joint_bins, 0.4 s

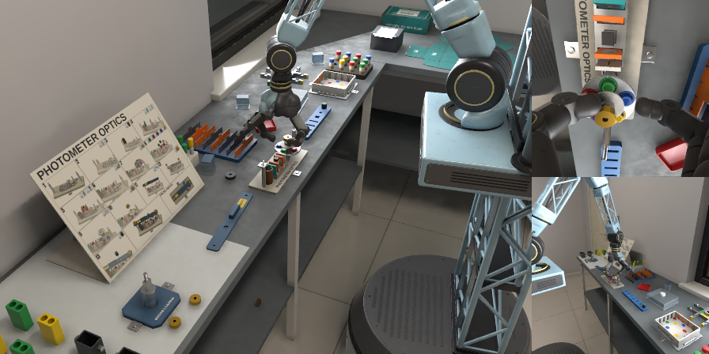R joints 15 30 16 127 -19 25 26, 565 -12 69, 0 -1 -100, 98 -18 0, 37, tips 0 -33 159, 30 122 159, 0 27 159, -30 125 156. Torso joints 493. Base. Camera 255 1297 888, 22 -79 -58, -97 -25 -1

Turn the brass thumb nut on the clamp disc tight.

131 121 126 143 127 120 126 53 128 128 128 128 128 128 128 128 128 128 128 128 128 128 128 128
